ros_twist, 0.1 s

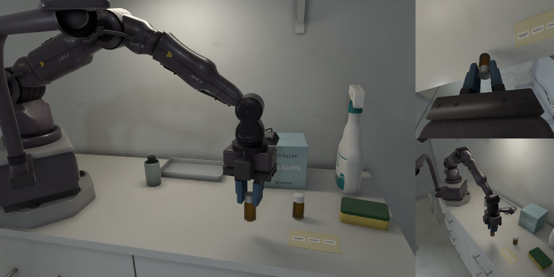R 359 -405 92, 0 0 -100, 57 -82 0, 21. Camera 12 -849 407, 47 82 -32, 86 -51 -4

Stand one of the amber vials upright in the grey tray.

twist: {linear: {x: 0.048, y: 0.224, z: 0.004}, angular: {x: 0.00, y: 0.00, z: 0.00}}
gripper: {position: 0.000}
